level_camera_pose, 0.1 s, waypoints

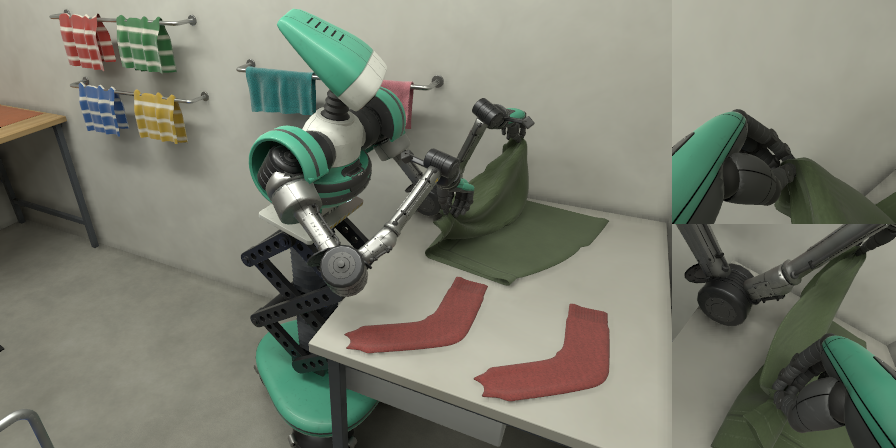R 267 647 1174, -4 99 11, 63 -6 78, 0, tips 15 47 121, 20 58 126, 4 55 125, -13 51 122, -28 54 109. L 515 551 1423, 31 89 34, -60 46 -66, 0, tips 18 -49 121, 21 -60 126, 4 -50 124, -13 -49 122, -28 -51 110. Base. Camera 976, -2 50 87, 100 4 0
R567662543496599511563494578000t500500500i500500500m500500500r500500500l500500500 L629638606531589534440546434000t500500500i500500500m500500500r500500500l500500500 B500500500

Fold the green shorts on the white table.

R568662542497599510562494578000t506532479i500475489m501489494r500501500l500501500 L631638604532588534441547435000t504468479i499528487m502508495
